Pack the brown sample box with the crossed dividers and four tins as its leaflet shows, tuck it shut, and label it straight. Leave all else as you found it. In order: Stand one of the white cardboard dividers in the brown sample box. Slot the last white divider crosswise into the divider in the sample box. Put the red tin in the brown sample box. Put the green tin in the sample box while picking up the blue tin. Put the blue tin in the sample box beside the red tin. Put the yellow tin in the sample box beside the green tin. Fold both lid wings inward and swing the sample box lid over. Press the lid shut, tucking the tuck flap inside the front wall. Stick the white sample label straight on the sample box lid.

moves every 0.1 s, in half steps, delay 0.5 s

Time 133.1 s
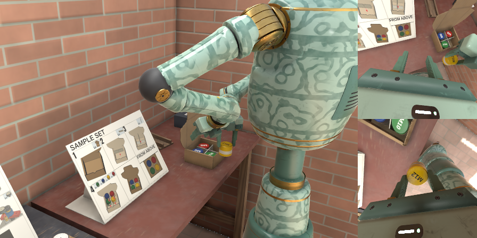C522 R550660570499600503599500517053e604584613 L518636538465573559586501550047e484565467

R500540500e498544504 L500540500e515554480
R500538500e496544505 L500538500e515554477
R500526500e497536510 L500526500e515546477
Re499520506 Le515528480
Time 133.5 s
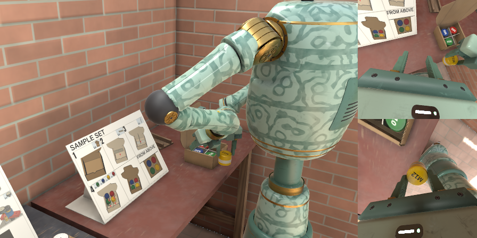C522 R550671570499600503599500517053e603594613 L518646538465573559586501550047e489578460

hold
R500498500
hold
hold
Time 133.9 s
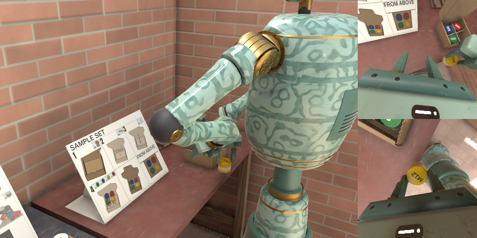C522 R550679570499600503599500517053e603603614 L518655538465573559586501550047e491589456

R499490513
R498478531
R496464557
R494454578499502498500
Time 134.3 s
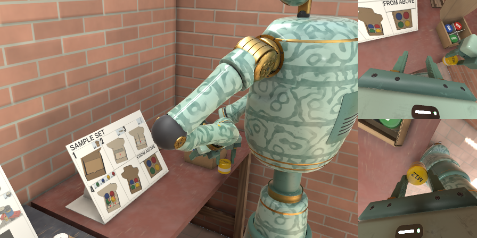C522 R550680570499600503599500517053e603605615 L518655538465573559586501550047e493592453

R491452595 L500500500
R491458605
R489472609
R487484610
R487496600501498502500
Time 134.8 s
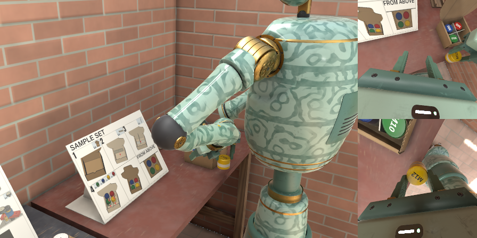C522 R549676576499600503599500517053e604602619 L518655538465573559586501550047e493592453

R488504587
R489506557
R493504532
R498500511
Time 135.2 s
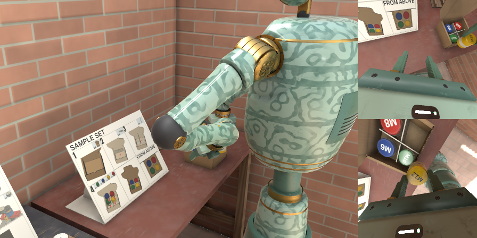C522 R547668597500600503599500517053e609594629 L518655538465573559586501550047e493592453

hold
hold
hold
hold
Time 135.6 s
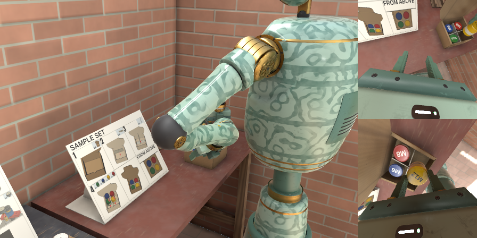C522 R544668615500600502598500517053e611592632 L518655538465573559586501550047e493592453

hold
hold
R499498498
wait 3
R507506500
R513512498
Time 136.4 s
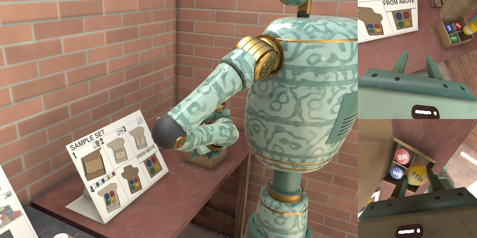C522 R544668617499600503598500517053e612592632 L518655538465573559586501550047e493592453

R518516497
R516518498
R510530497
R504542499
R500546500
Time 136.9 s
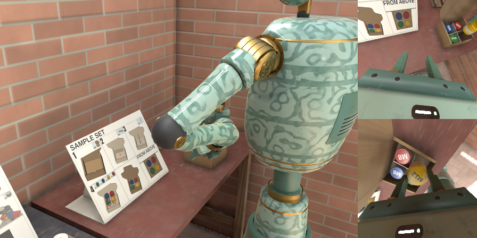C522 R544669616499600503598500517053e612592632 L518655538465573559586501550047e493592453

R500540500
R500522500
R502506499
hold
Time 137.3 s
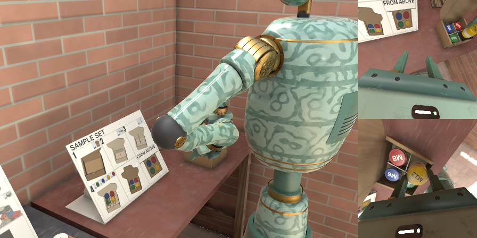C522 R547674616499600503598500518053e614594631 L518655538465573559586501550047e493592453

hold
hold
hold
R494500499
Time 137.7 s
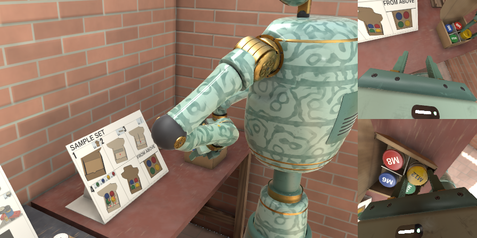C522 R547682616500600503598500517053e613598628 L518655538465573559586501550047e493592453

R486502498502500499500
R483502497
R486502498
R492502499
R499506498
R508510501
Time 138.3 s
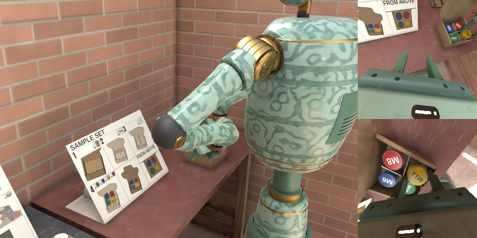C522 R547682616499600503598500518053e612598628 L518655538465573559586501550047e493592453

R516514501
R512516504
R506518501
R502518499
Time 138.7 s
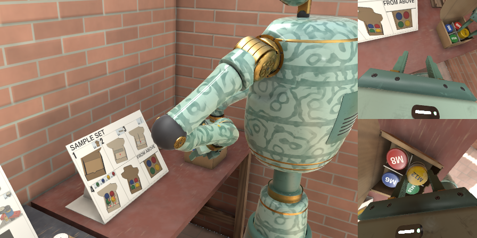C522 R544682616500600504598499518053e609598626 L518655538465573559586501550047e493592453

R502514499
R502514499
hold
hold
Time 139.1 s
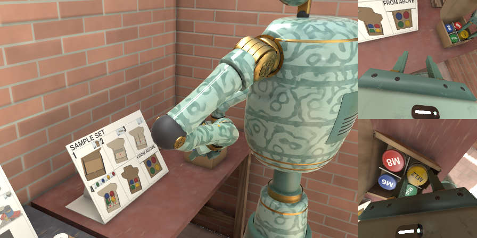C522 R546685616500600504598500518053e611599626 L518655538465573559586501550047e493592453

R502500499
R502488499
R494488499
R489492498500500500500
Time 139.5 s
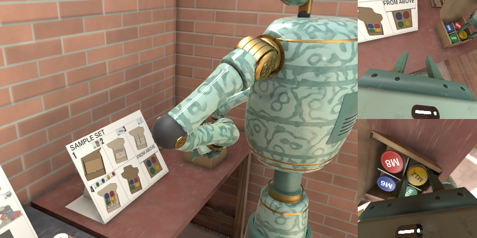C522 R546687616498600504598502517053e611600625 L518655538465573559586501550047e493592453

R488496496
R488496496
R492498499
R497500500
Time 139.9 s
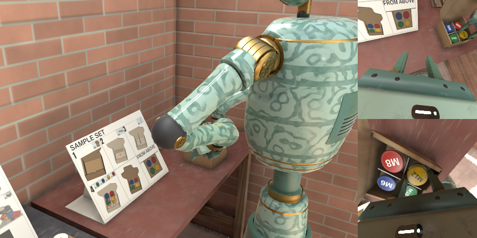C522 R545685616500600504598500518053e611600625 L518655538465573559586501550047e493592453

R510502500
R521504502
R518508502
R507512500
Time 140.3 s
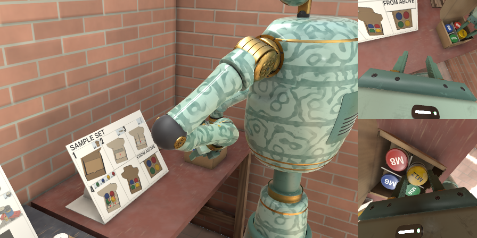C522 R543685616500600504598500518053e608600624 L518655538465573559586501550047e493592453

R500512500
R500508500
hold
hold
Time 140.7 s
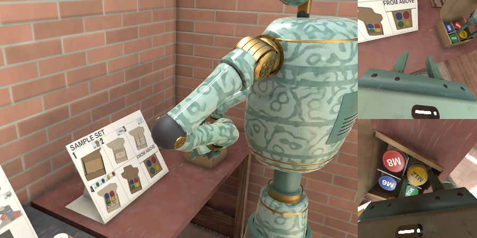C522 R545686616499600504598500517053e610600625 L518655538465573559586501550047e493592453

R500502500500500500515 L497500517501502502500
R500502500500500500504 L494498536503504500500
L487498565504506499500
R503498500 L483498590504510499500
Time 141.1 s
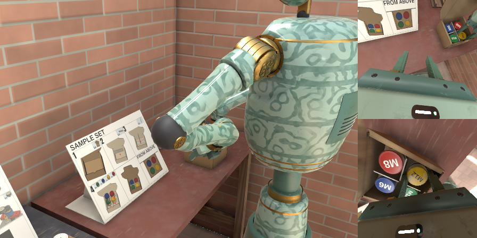C522 R546688616500600504598500517053e610601624 L518655538465573559586501550047e493592453

R500486500 L480498607503514500500
R498470501 L478496611501516502500
R498446501 L478496611500520500500
R498430501 L480498610499522498500
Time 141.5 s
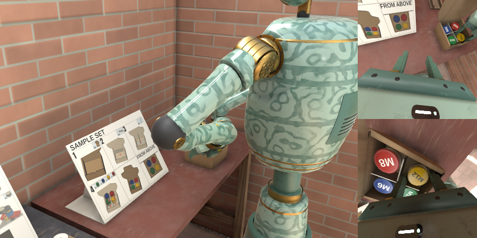C522 R546688616499600504598500517057e610601624 L517655543466572561587500549047e493593455

R497450507505496504500 L480498607496522498500
R496480515509492509488 L482498596494520499500
R496496522514488512500 L488498570496516501500
R497498527516484516500 L493498542497510500500
